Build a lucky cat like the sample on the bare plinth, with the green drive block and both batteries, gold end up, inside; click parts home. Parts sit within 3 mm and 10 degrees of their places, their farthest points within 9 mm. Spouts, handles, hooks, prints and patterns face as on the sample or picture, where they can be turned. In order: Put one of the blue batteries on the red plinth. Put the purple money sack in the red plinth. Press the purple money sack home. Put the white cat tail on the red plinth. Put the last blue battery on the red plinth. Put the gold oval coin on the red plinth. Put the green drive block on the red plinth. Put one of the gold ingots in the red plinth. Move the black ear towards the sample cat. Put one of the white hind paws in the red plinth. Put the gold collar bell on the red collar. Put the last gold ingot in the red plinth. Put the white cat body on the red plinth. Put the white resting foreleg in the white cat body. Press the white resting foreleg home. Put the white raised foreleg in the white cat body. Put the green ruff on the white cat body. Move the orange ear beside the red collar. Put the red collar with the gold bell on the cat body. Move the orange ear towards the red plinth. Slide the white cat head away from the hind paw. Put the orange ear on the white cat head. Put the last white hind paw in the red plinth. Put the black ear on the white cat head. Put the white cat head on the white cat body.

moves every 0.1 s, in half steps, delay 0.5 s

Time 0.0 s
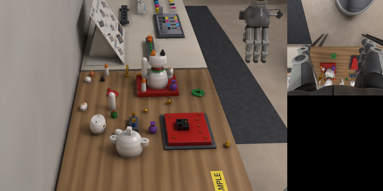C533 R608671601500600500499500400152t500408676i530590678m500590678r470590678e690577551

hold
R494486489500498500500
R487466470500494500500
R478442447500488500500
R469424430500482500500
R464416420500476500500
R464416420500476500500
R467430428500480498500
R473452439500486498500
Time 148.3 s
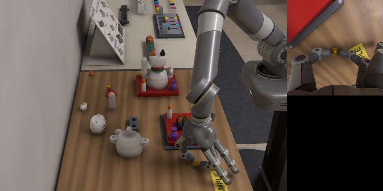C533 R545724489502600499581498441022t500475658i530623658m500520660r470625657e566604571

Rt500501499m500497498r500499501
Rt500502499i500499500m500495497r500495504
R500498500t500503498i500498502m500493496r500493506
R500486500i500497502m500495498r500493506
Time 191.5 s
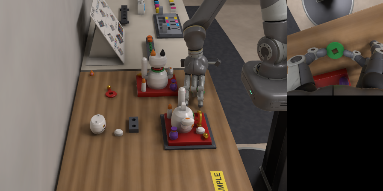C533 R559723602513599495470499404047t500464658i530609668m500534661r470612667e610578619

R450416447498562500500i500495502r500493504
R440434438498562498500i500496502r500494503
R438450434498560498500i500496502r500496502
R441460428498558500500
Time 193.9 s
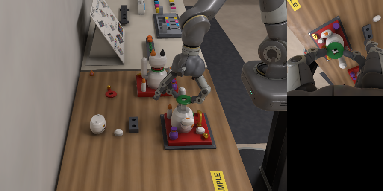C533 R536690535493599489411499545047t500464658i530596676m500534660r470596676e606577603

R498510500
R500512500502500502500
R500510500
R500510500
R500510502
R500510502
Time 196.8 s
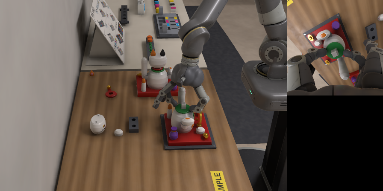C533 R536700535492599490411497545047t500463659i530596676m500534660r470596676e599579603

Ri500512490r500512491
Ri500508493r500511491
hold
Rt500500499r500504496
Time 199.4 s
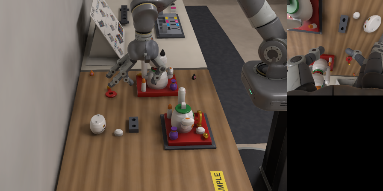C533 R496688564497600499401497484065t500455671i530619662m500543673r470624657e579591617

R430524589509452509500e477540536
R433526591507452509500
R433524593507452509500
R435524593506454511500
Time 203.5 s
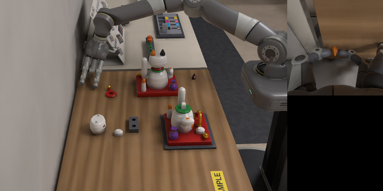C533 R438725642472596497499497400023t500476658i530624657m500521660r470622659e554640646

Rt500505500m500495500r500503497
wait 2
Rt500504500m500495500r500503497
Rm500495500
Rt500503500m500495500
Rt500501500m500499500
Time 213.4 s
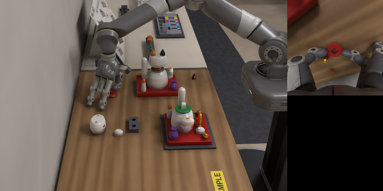C533 R464726599500600499453499412041t500465658i530615665m500530660r470615665e552627630

Ri500504496r500503498
R502506500502500500500i500503497r500503498
Ri500503498r500503498
Ri500502499
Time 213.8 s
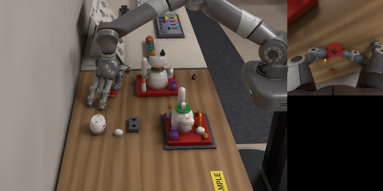C533 R464726599500600499453499412042t500465658i530614666m500530660r470614665e553627631

R500506502i500502499m500497500r500502499
Rt500503499i500498501m500494499r500499501
Ri500496503r500495504
Ri500495504r500497503
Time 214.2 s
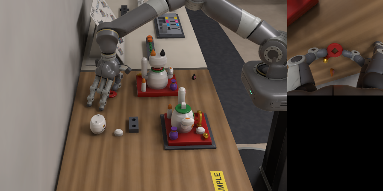C533 R464726599499600499453499412042t500465658i530617663m500530660r470617663e553626631

Ri500494505r500496503
Ri500494504r500498502
Ri500497502r500499500
hold
Rt500504499i500496503
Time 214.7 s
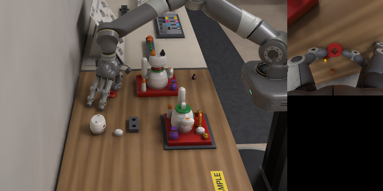C533 R464726599500600499453499412042t500465658i530617663m500530660r470618663e553626631

hold
hold
R500502502
R502496502i500498501
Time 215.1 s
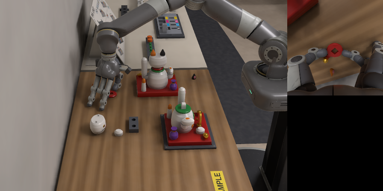C533 R464726599499600499453498412041t500465658i530615665m500530660r470614666e553626631

R502488500
R502480500i500497502m500493498r500502498
R505468495502502498500t500506498i500494504m500491497r500502498
R514454488502508498500i500493505r500502499e514476498
R534440469500522500500t500507498i500493504m500490496r500501499
R554432454500536500500
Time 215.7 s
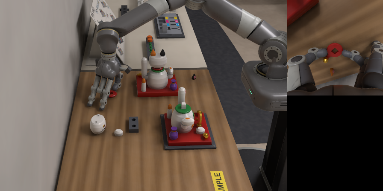C533 R464725599499600499453498412041t500466658i530613667m500530660r470612667e553626631

R570434439500550500500i500496502m500489496r500500499
R579442432500562500500i500495502r500501499
R582448429500564498500i500494503
R584450427498564498500
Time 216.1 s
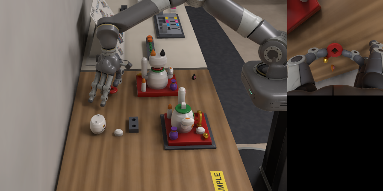C533 R465718598500600500451500413041t500466658i530607670m500530661r470608670e555622630

R584452425498566500500i500495502e554442470
R584452425500566498500
R584452427500564498500
R584452425498564498500
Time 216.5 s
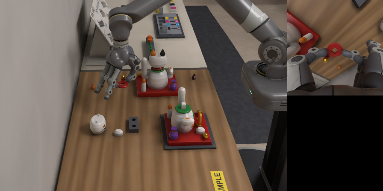C533 R479704585499600500422499437041t500466658i530602673m500530661r470604673e565607627

R584452427498564498500
R584454427500564498500
R584462425500564500500
R584472425500562500500
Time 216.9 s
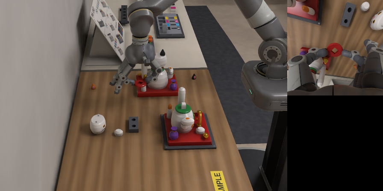C533 R496695571498600500403498476041t500466658i530596676m500530661r470603674e578593619

R575494434500550498500e536486470
R559518447498534498500e514494484
R535538466498520498500
R522546483500510498500
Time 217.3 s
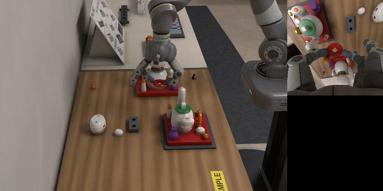C533 R517683553499600501405498531041t500466658i530594676m500530661r470603674e593582607

R509540493500504500500
R502524498498502500500
hold
hold
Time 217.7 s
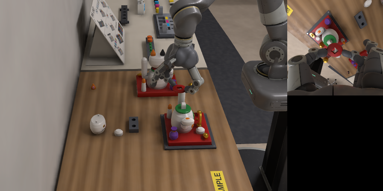C533 R533682538498600501424498565041t500466658i530594676m500530661r470603674e602578600

R498500500
hold
hold
hold
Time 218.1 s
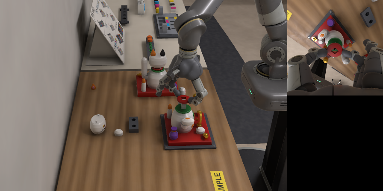C533 R536690535499600501427499569041t500466658i530594676m500530661r470603674e599579599

hold
R500504502502500500500
R500510502
R500512502502502500500
R500510502502502500500
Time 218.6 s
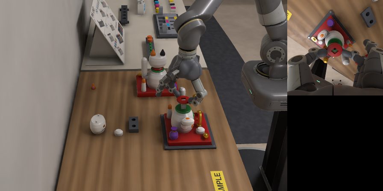C533 R536690535499600501427499569041t500466658i530594676m500530661r470603674e599579599

R500510502
R500510500
R500510500
R502512500
R500512500
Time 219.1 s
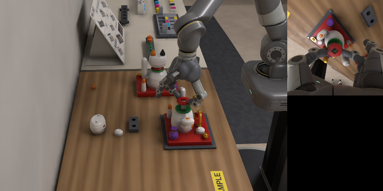C533 R536692536499600502428498569041t500466658i530594676m500530661r470603674e597579599

R500510500
R500510500
R500512502
R500510502
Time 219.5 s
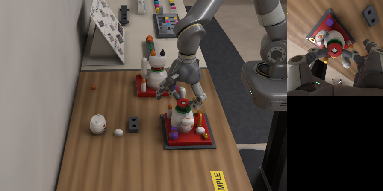C533 R536694536499600502428498569041t500466658i530594676m500530661r470603674e596580599

R500504500
hold
hold
Rt500505498m500492497r500504498
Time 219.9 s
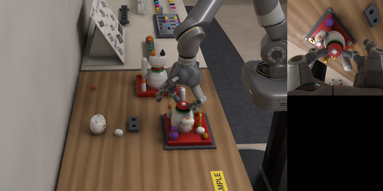C533 R536697536499600502428498569041t500466658i530594676m500530661r470603674e594581599

Rt500501499m500498499r500501499
R500498500t500499500m500501500r500501500
R500494500t500497500m500503500r500499501
R500492500t500496500m500504500r500496503
R500492500t500494505i500510495m500509507r500506497
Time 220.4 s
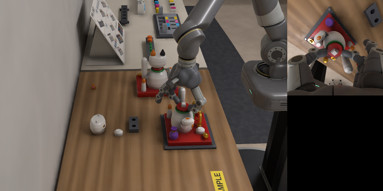C533 R536698536499600502428498569041t500466658i530594676m500530661r470603674e594581599

Rt500494506i500517491m500507506r500511492
Rt500496506i500517491r500517487
Ri500516490r500513491
Rt500500501i500514490r500511492
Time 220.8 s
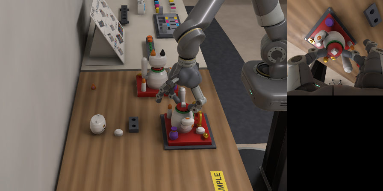C533 R536697536499600502428498569044t500464658i530594676m500531661r470604673e594581599

Ri500512491r500507495
Rt500501499r500506495
Ri500504497r500506495
Rr500506495
